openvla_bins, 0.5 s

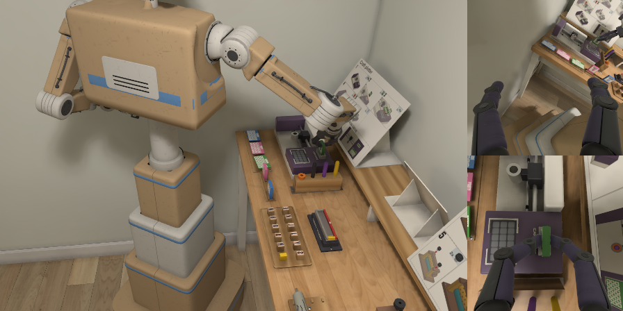R 355 -44 1577, -3 38 92, 100 -6 6, 5, tips 0 -10 145, 0 11 146. L -288 -161 1638, 84 21 50, 48 12 -87, 126, tips 0 75 146, 0 -74 147. Base. Camera 1805, 1 -81 -58

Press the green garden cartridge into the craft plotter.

128 125 128 128 128 128 0 128 129 127 128 129 131 128 128 129 128 128 128 255 128 128 128 128 128 128 128 128 128
